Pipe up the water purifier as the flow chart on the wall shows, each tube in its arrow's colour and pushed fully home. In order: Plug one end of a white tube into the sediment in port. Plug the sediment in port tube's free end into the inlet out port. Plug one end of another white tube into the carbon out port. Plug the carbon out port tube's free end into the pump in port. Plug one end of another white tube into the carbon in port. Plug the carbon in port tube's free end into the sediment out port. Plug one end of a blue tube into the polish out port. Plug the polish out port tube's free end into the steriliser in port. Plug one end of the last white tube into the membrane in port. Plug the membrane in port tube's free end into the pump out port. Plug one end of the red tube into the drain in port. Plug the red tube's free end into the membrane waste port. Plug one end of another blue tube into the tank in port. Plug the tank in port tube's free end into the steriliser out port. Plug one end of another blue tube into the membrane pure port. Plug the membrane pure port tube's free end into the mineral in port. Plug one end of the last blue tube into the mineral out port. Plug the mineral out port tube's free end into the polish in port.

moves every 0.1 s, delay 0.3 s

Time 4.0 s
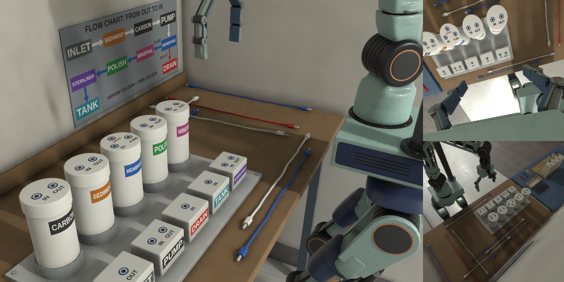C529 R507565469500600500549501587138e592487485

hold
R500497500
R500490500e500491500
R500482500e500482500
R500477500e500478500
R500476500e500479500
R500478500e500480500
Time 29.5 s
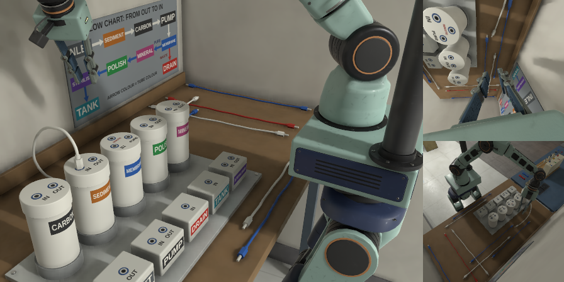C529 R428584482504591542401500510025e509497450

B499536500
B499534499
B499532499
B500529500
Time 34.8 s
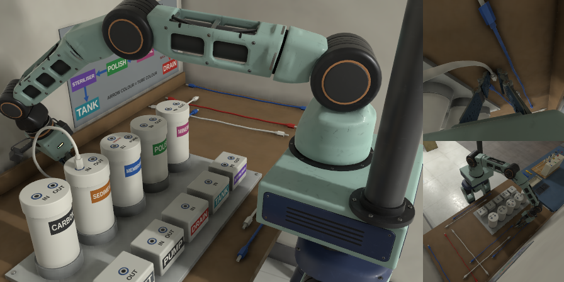C529 R417655481527591530426500567022e469547435

hold
hold
hold
hold
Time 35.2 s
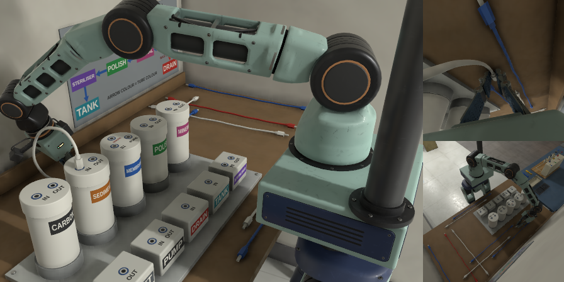C529 R417655481527591531426499567015e469546435

hold
hold
Re501501508
Re503500514
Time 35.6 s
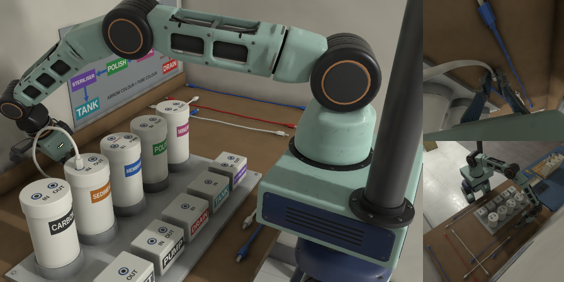C529 R417655481527591531426499567014e469547435

R501503499e504501517
Re505502519
Re505503518
R501498499498501500500
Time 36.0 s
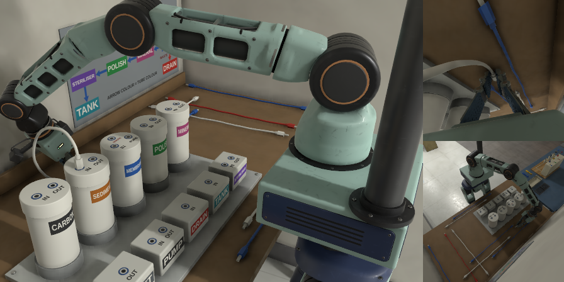C529 R417655481527591531426499567014e469546437

R500490497498503501500
R496485487497507503500
R492485473496512504500
R489487458496516504500
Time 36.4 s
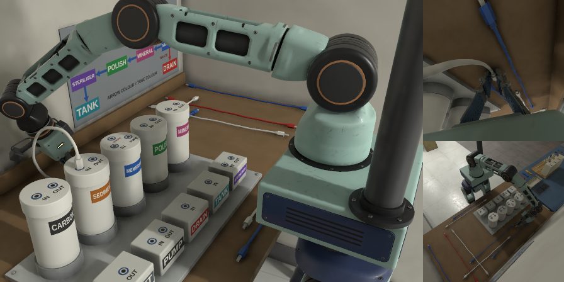C529 R417654480527592529426500568014e471546444

R484485447496517505500
R482483440496517505500
R482482439496517506500
R483481439496517507500
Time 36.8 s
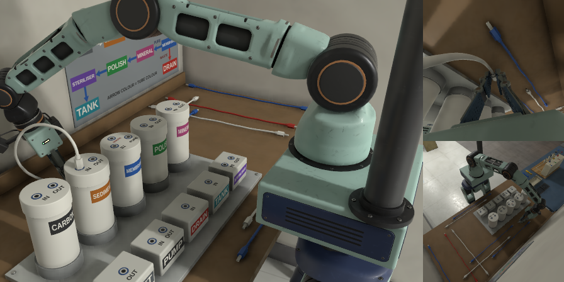C529 R413648467526595519440500580014e472542442

R484480439496517507500e501483483
R486479439497518508500e503479483
R488480440497518509500
R491479440498519510500
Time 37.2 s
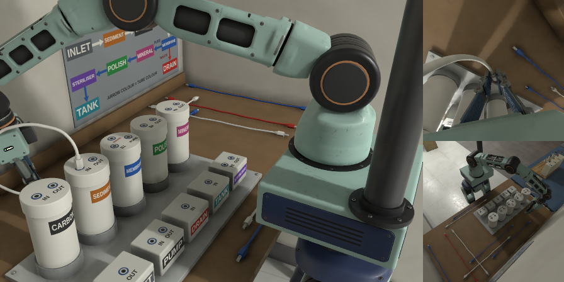C529 R406641444521597510460500591014e471536433

R495478441498520512500
R501479444499521513500
R507480446500522515500
R514482451502522516500
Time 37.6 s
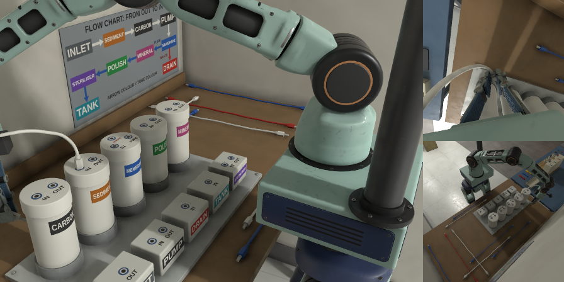C529 R400630414507600501490499599014e473525424

R521484458504522515500
R528487465505522514500
R533488469509524512500
R538491470514527509500
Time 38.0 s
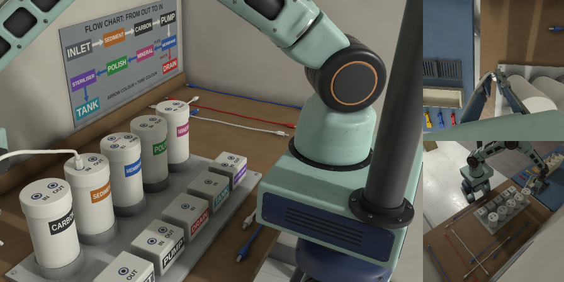C529 R405623393484599502520501598014e483507411

R536491468517527510500e541498409
R500498498502501500500 B500500500
R498498489506495501500
hold
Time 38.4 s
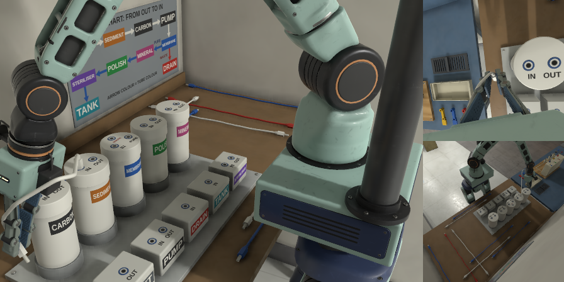C529 R423623386469595495534516593014e500491401

hold
hold
R504497505
R504497506
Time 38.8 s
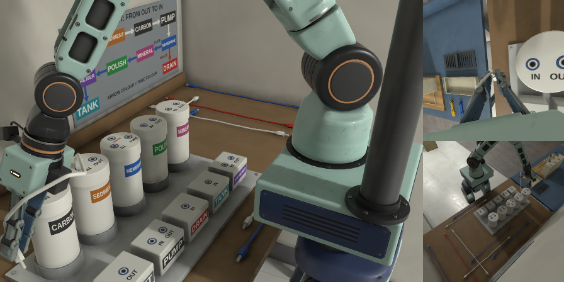C529 R422623382465592485528526592014e499490410

R503497506
R503497507
R503497507
R503497507
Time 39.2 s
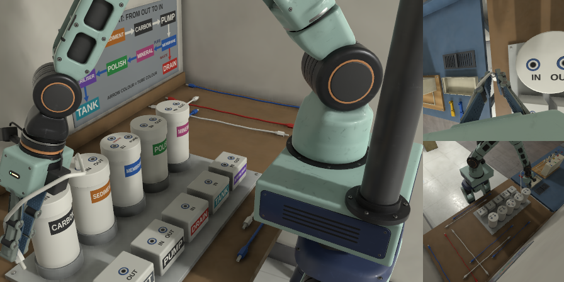C529 R422623383465593485528525592014e499490410

R502498507
R502498508
hold
R502498508
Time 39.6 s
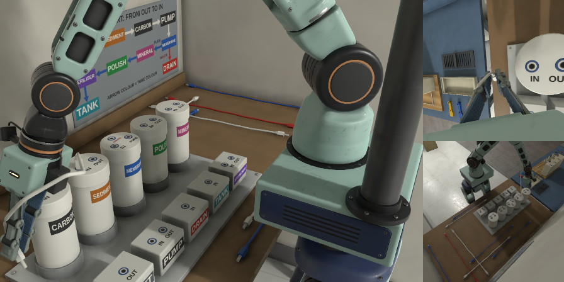C529 R422623383466593486528524593014e498490411

R502498507
R499497507513505495500
R491495508516501491500
R482494511520496486500
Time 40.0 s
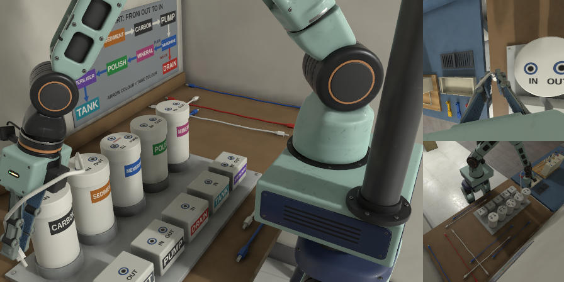C529 R421623384466593487527523594014e498491411

R472493519526490482500
R467495529528487481500
R470499521519484483500
R475504533510483487500
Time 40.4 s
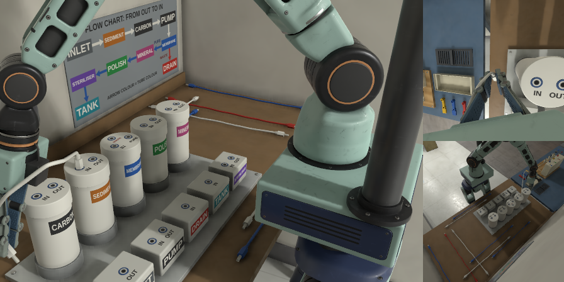C529 R415622385477597491516513598014e494494413

R482507544505485489500
R488512549500485492500
R495512551499486493500
R501511550500488493500
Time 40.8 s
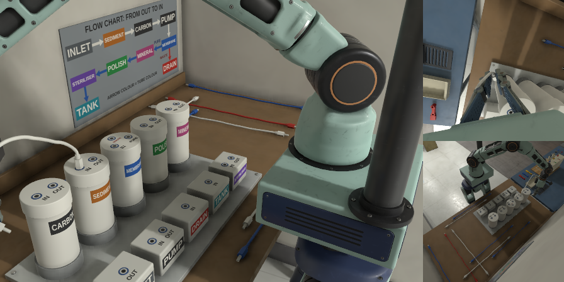C529 R403622400498599510492490599014e481510411

R504512549502489493500
R507511548503490493500
R511510549503490494500
R513509547502491495500
